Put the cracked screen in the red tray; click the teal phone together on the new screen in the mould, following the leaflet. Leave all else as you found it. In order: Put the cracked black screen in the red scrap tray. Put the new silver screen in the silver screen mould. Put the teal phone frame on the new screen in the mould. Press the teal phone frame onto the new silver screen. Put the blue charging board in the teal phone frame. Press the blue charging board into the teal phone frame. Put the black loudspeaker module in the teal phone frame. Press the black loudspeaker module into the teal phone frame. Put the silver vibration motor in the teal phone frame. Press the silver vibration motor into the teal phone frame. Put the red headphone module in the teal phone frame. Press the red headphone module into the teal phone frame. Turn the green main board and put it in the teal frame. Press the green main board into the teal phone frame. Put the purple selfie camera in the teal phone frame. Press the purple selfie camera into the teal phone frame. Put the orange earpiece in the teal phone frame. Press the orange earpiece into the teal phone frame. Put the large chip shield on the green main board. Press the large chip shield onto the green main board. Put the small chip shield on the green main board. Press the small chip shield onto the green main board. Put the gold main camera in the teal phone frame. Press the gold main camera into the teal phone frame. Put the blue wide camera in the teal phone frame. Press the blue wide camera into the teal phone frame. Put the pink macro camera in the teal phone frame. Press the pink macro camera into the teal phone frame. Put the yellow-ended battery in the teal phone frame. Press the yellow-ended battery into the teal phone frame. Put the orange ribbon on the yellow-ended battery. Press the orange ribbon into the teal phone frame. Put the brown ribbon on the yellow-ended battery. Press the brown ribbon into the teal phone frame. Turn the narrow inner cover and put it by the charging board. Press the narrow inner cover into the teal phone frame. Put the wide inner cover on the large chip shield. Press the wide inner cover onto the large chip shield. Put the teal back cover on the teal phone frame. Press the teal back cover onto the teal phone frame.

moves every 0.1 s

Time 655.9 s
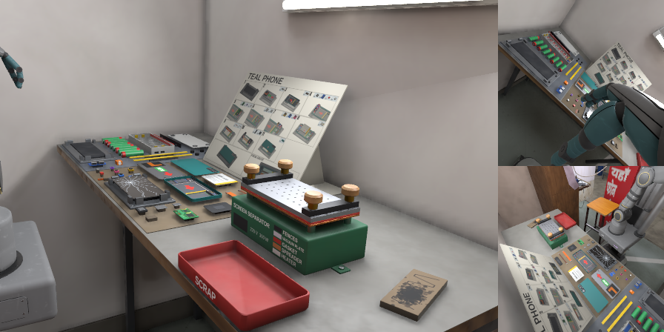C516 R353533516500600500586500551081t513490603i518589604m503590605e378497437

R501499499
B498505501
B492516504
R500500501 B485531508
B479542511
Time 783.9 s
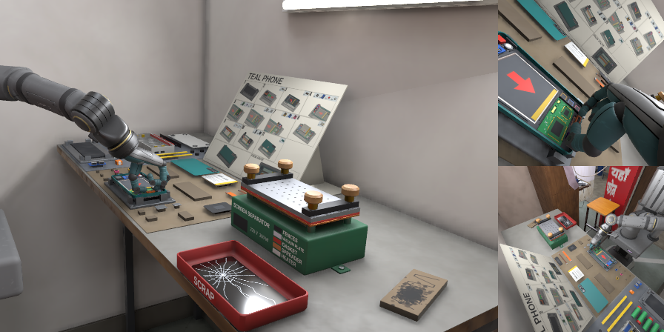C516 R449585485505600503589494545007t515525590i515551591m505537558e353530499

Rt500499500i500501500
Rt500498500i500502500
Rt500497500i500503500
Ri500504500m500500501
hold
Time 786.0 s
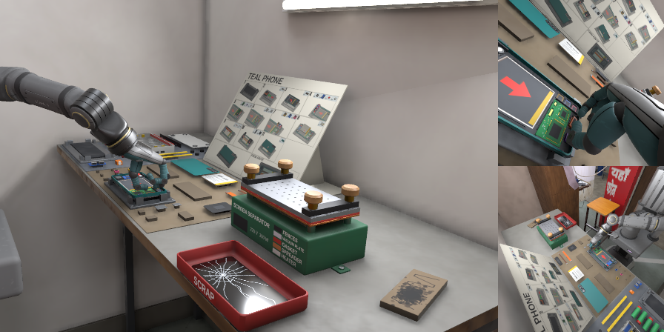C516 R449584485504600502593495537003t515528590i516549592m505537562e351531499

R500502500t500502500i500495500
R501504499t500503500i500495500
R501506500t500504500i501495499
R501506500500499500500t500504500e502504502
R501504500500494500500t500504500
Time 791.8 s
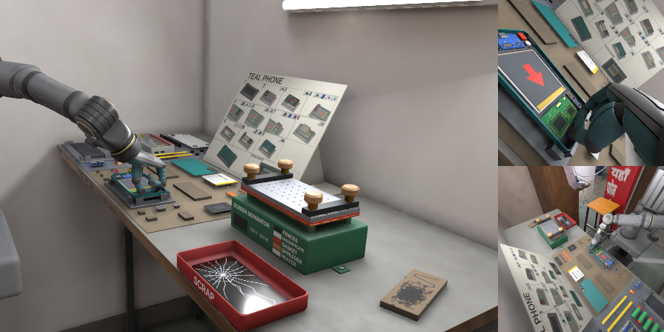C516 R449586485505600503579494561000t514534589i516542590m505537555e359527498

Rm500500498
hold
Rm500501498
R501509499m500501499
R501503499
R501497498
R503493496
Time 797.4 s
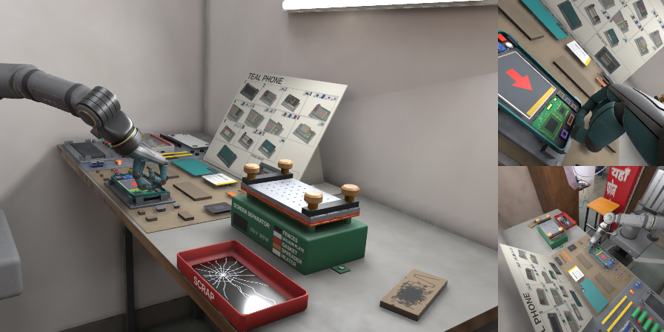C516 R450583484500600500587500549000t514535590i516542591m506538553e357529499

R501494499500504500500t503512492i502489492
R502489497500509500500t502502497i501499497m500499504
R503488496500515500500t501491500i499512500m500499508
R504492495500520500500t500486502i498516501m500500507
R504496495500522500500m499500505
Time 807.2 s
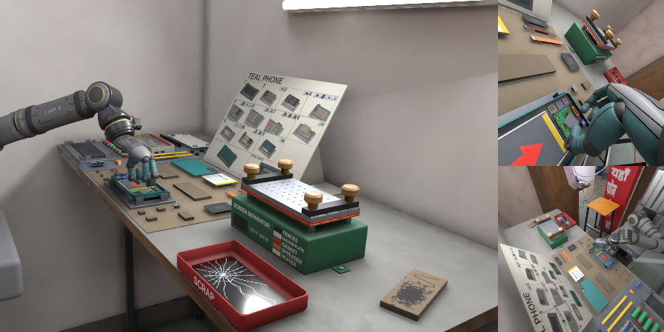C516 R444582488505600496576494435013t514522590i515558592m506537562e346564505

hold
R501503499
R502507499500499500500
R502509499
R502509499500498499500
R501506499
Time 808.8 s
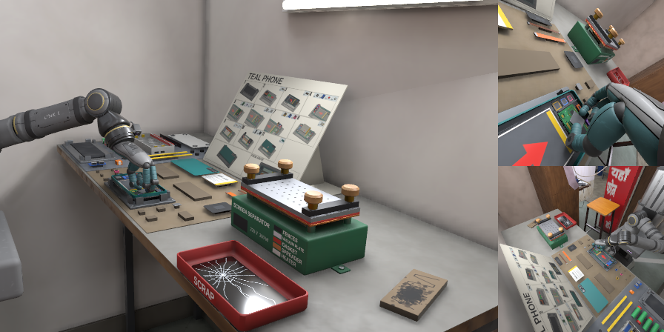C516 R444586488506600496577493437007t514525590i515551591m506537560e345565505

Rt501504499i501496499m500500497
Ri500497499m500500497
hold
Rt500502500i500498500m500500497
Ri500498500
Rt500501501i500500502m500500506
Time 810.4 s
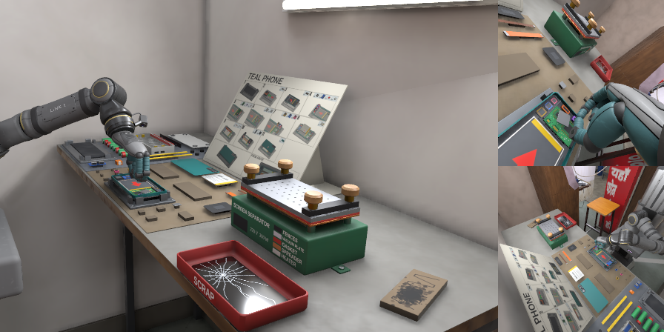C516 R442580487506600493562491422000t515533590i516543591m506537558e349566506

hold
R501492499500496500500
R502486499500491501500t500497500i499504501m500500502
R502485498500485502500t500492502i499510501m500499503
R503489498500480502500t499489502i498513501m499500504
R503494498500477502500m499500503
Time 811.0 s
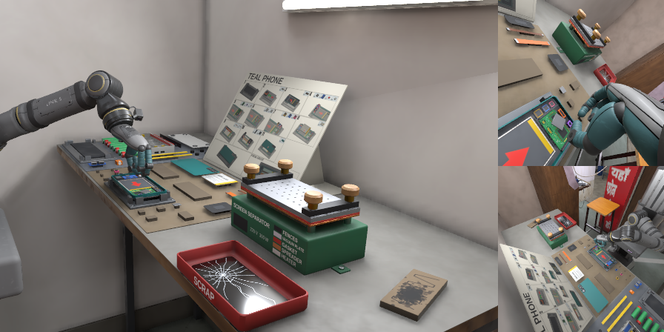C516 R443576486505600494572492432005t514526591i515552592m506536560e347561505

R503496498500476502500t500495500e488485497
R503498498500476502500t500498499m500500501e491485497
R503499498500476502500
R503498497500476502500
R503499497501476502500
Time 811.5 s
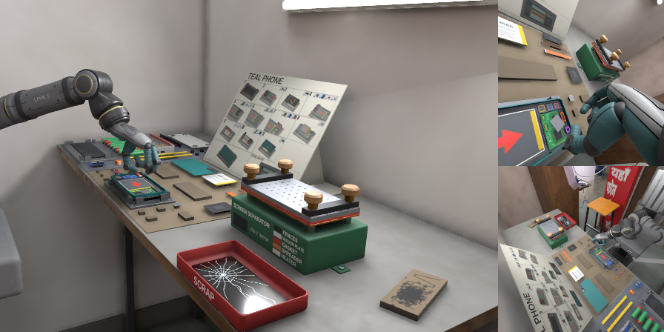C516 R444575486504600495592495461012t514522591i514557592m505536562e343554504

R503498497501476502500
R504498498501476502500e499474495
R504498498500476502500
R503499498500476501500
R503499498501476501500
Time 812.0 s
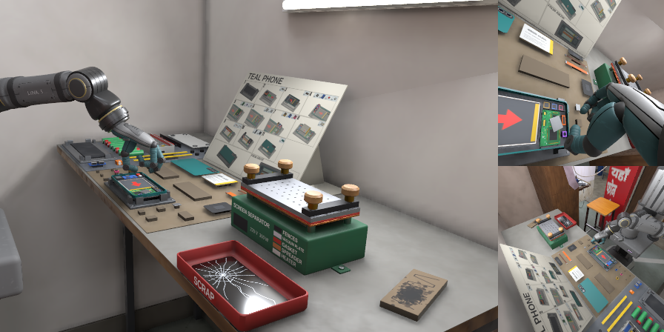C516 R445574485502600497600498496012t514522591i514557592m505536562e343542501

R503499498501476501500
R503498498501476502500
R504498498501476501500
R503498498501476501500e515473489
R504499498501476501500
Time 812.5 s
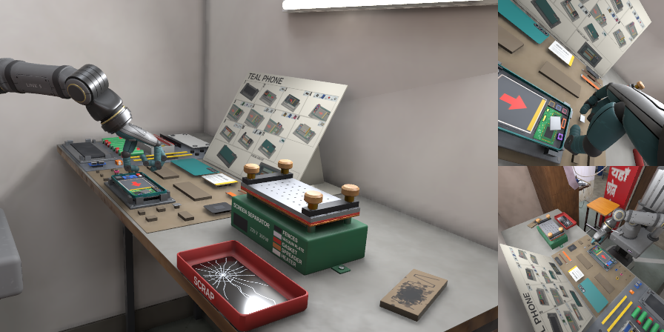C516 R446573485501600499595499531012t514522591i514557592m505536562e347529497

R503499498501477501500
R503498498501480501500
R502498498501486500500
hold
hold
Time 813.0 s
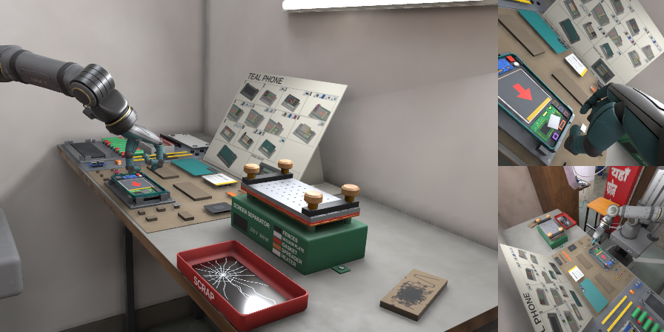C516 R447573484500600501584499554012t514522591i514557592m505536562e353521493

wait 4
R500501499
hold
hold
R501500500
hold
hold
R500503502500494501500t500499500i500501500
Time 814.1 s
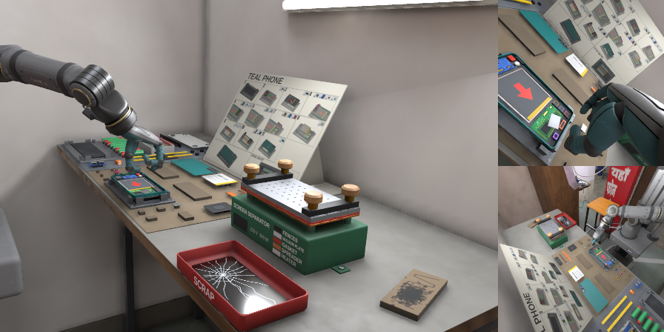C516 R447573484500600501584499554012t514522591i514557592m505536562e353521493

R499507504500488501500
R499510505500482501500
R499512506500480500500
R499513506500479500500
R499514507500480500500e517491493
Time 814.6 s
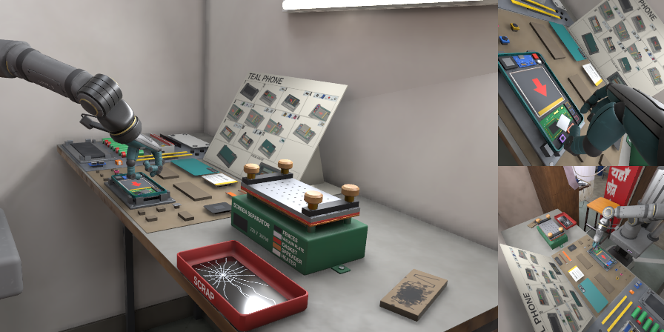C516 R446577486500600500569500572014t514521591i514558592m505536562e357516489

R499515505500484500500
R500515503500490500500
R500511501500495500500
hold
hold
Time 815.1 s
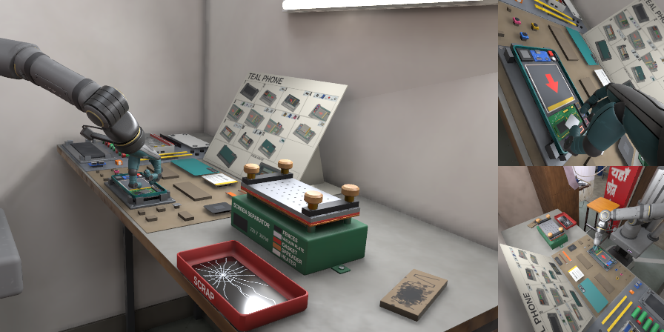C516 R445583488500600500557500582014t514521591i514558592m505536562e362514488

hold
R502494500500505501500t500501500
R503490500500510501500
R504490499500516501500
R505494499501520500500
R506498499501523500500
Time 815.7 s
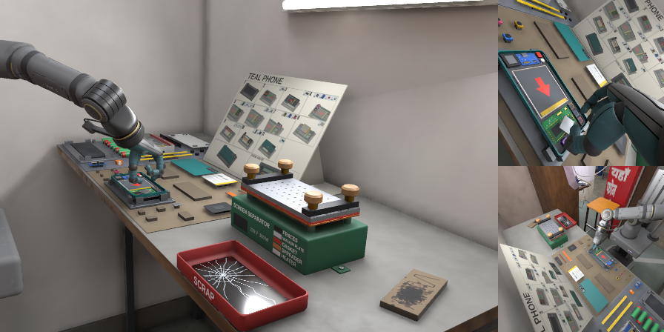C516 R446580488499600500569501572013t514522591i514558592m505536562e359516490

R506499499501524500500
R506500499500524501500e487519514
R506500498500524501500
R506500498500524501500
R506500499500524500500
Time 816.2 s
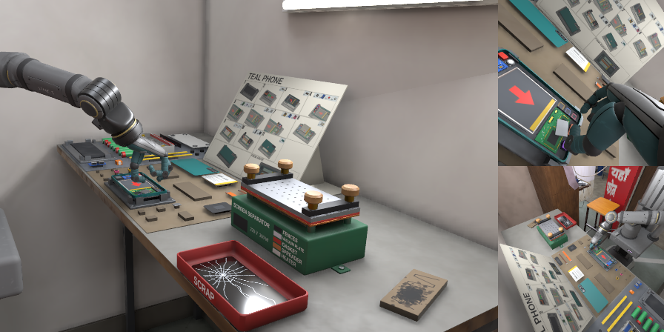C516 R449580487498600501590501544013t514522591i514558592m505536562e353523495

R506500499500524501500
R506500499500524501500
R506500499501524501500
R506500499500524501500
R506500499500524501500e500525512
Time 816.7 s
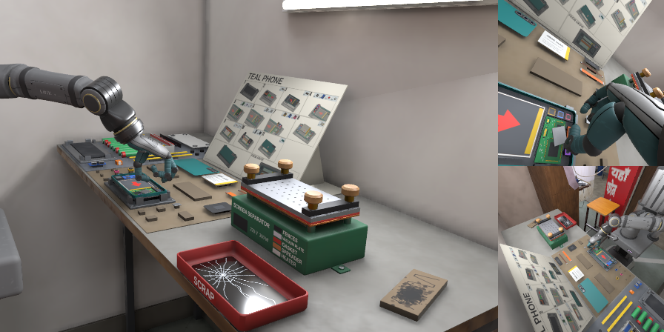C516 R451580487497600502599502513013t514522591i514558592m505536562e351532499

R506500498500524501500e502527512
R506500498500524501500
R506500498500524501500
R506500499500524501500
R506500499500524501500
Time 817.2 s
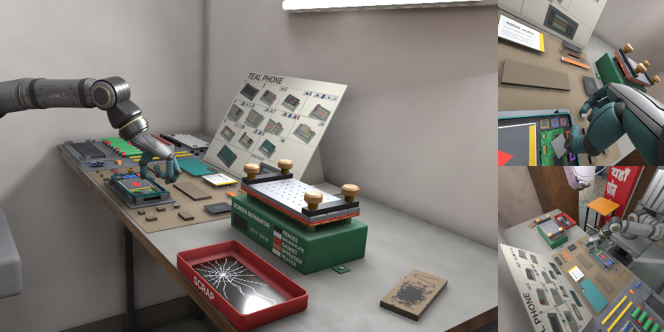C516 R453580487497600503597504475013t514522591i514558592m505536562e352542504

R506500499500524501500
R506500498500524501500
R506500498500524502500
R506500498500524502500e517516504
R506500499500524502500
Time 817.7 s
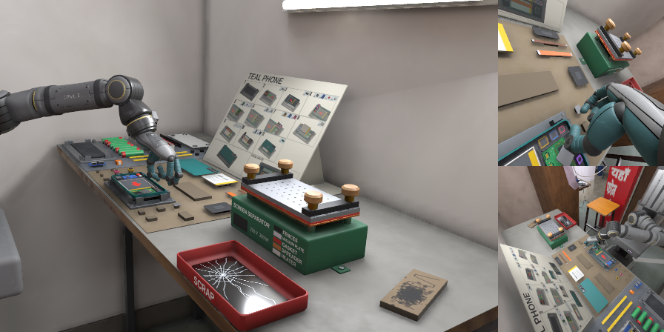C516 R455580487496600504582506443013t514522591i514558592m505536562e358548506

R506502499500524501500
R506506499500523502500
R506510498500522502500
R504515499500518501500
R503517499500512501500
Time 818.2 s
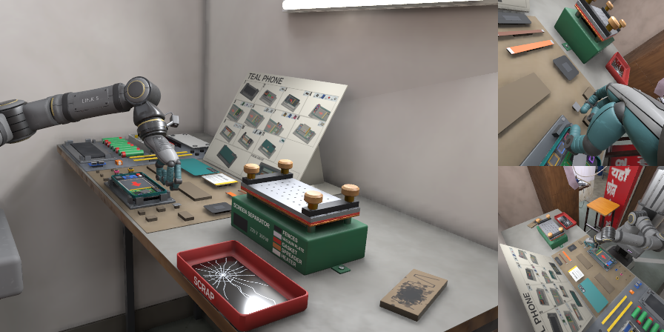C516 R458583486495600505558507419013t514522591i514558592m505536562e366553507

R501514500500506500500
hold
Ri500499499
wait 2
R501502499t500499501
R501501499
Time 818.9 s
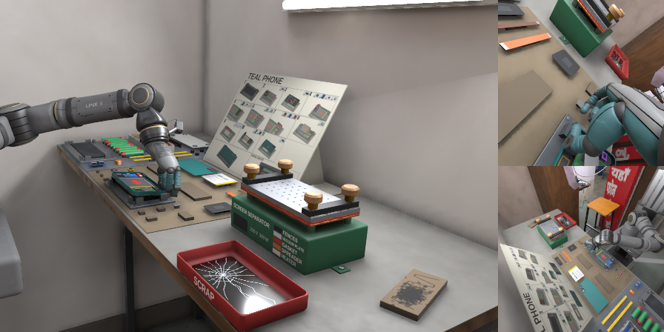C516 R458586487496600506554507416012t514522589i514557591m505536562e367555507

hold
R501500499
Rt499499502
R501498499
R500493499e501501500
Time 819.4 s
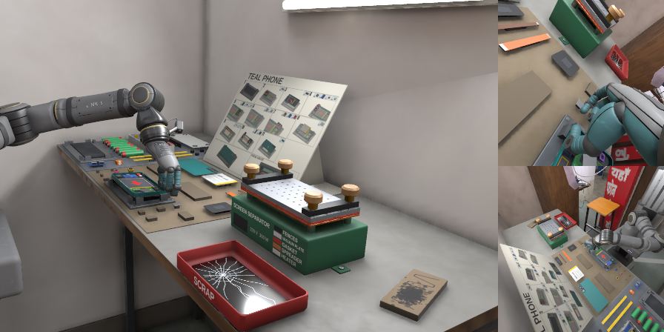C516 R458585486496600506554507416013t514521590i514557591m505536562e367554507

R500487499500499500500t500498502i500501500
R500483500500495500500t500499501
R499483500501490499500t501500499
R497488500501484499500
R496494500500480499500t500500499
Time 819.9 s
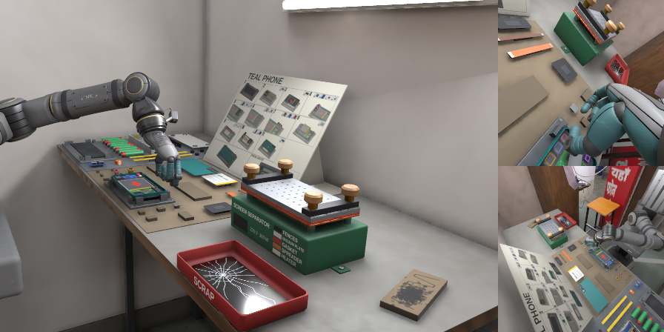C516 R457580487496600506561507421014t514520591i514558591m505536562e366552507

R495498500500477498500
R495500500500476498500e480492499
R495500500500476498500e481491498
R495500500500477498500e484489497
R496500500500477499500e484488497
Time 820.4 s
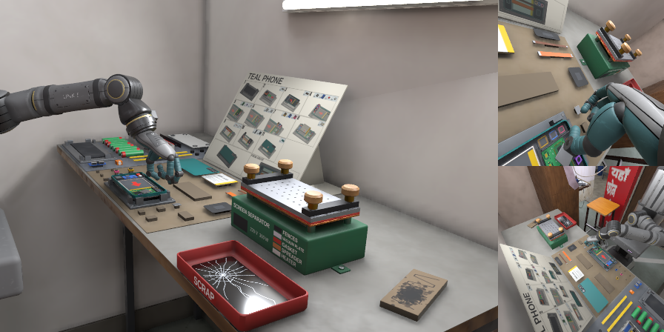C516 R455579487497600505586505450014t514520590i514558591m505536562e357548506

R495500500500476499500
R495500500500476499500
R495500500500476498500
R495500501500476498500
R496500501500476499500
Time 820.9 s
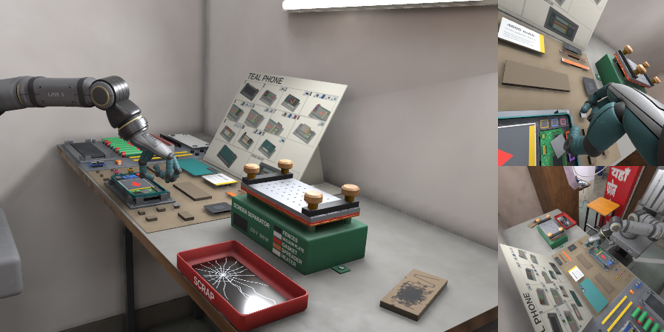C516 R453579487498600503598503483014t514520590i514558591m505536562e352540503

R496499500500476499500e496478491
R496499500500476499500
R495499500500476499500
R495500500500476499500
R495500500500476499500
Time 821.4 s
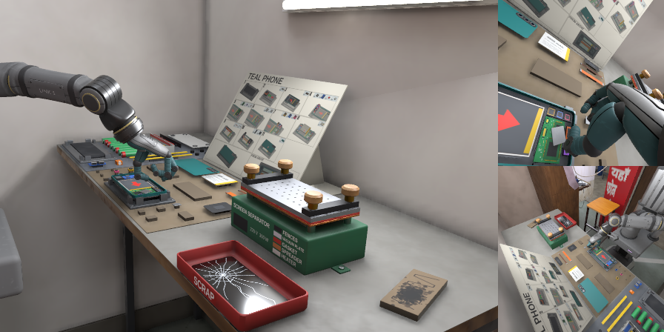C516 R450579487498600503598502518014t514520590i514558591m505536562e351530498

R496500500500476499500
R496500500500476499500
R496500500500476499500e509482489
R495500500500476499500
R495500500499476499500
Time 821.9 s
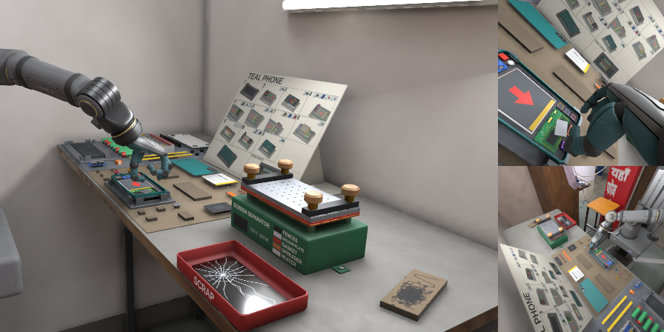C516 R448579487499600502586500551014t514520590i514558591m505536562e354521493

R495500500499476499500
R496500501499476500500
R496500501500476500500
R496501501500477500500
R496506500500482499500
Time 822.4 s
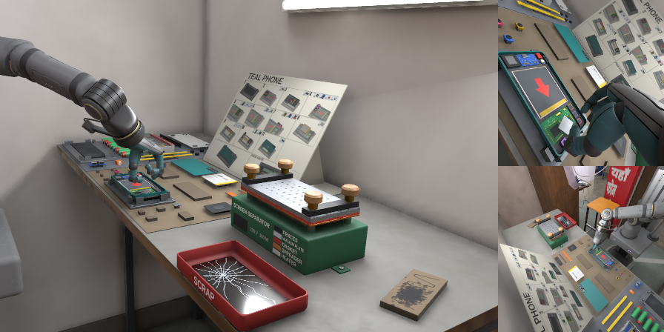C516 R446580488499600501563500578014t514520590i514558591m505536562e359514488

R497510500500488500500
R499510500500494500500
hold
hold
hold
hold
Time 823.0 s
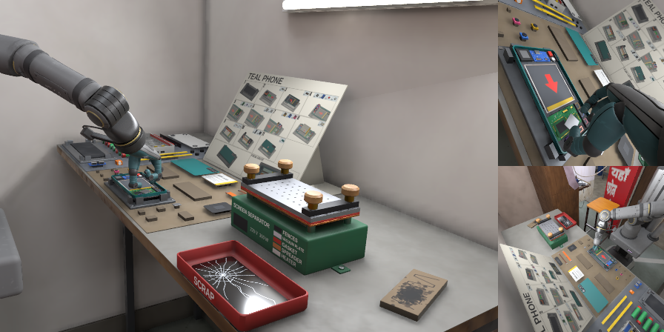C516 R446582488500600500557500582014t514520590i514558591m505536562e362512486

R500504499
R500507499
R500510500
R501509500
R501506500
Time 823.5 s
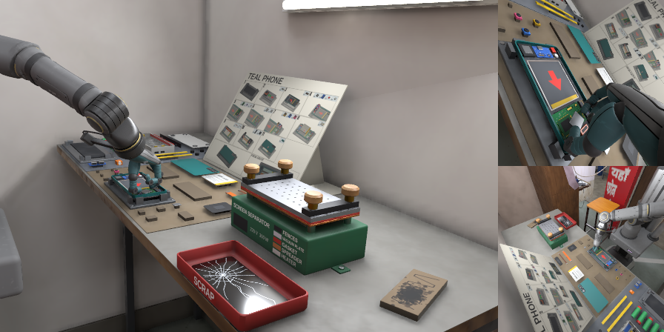C516 R445586488500600500557500582014t514520590i514558591m505536562e363513486

hold
hold
Rt500503500i500498501
Rt501505500i501496501
Ri501496500
Ri500495500
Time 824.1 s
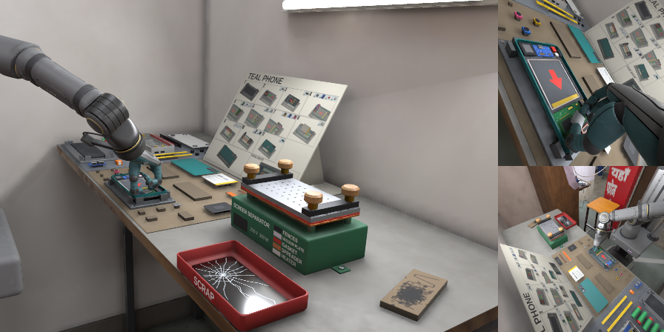C516 R445586488500600501557500582009t514524591i515555592m505536562e363513486

Rt500501500i500497500
Rt500500499i500498499
Rt500502498i501497498m500500497
R500501499
Rt500504499i500496499
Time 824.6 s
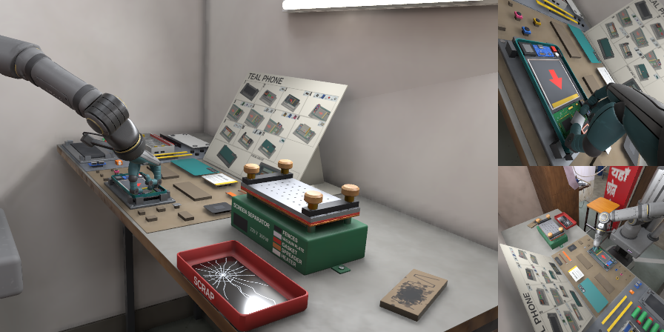C516 R445586488500600500557500582009t515524590i515554591m505537560e363513486

Rm500500497
hold
Rm500500497
R501500500
R501497500t500502499m500500498
R501494500499501500500m500501499e496503503
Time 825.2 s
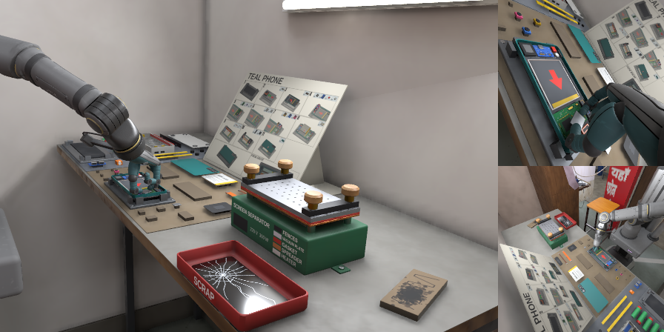C516 R445586488500600500557500582009t514524591i515554592m505537556e363513486

R499491499499504501500t500501499i500498499e492505505
R498492499498508502500m500500501
R496495498497513504500m500500502
R495498498496517505500
R494500498496518505500
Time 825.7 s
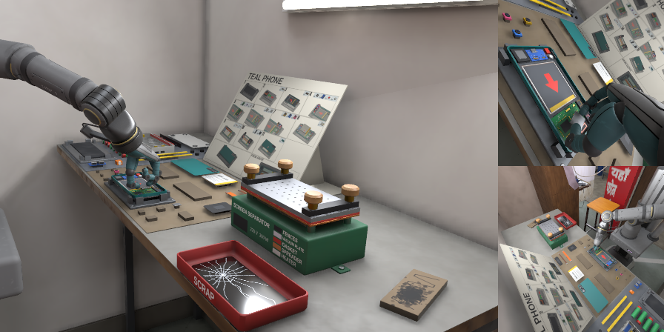C516 R444583487496600497567505574009t514524590i515554592m505537557e359516489

R494501498496519505500
R495501497495518504500
R496501498495516504500
R497500499
hold
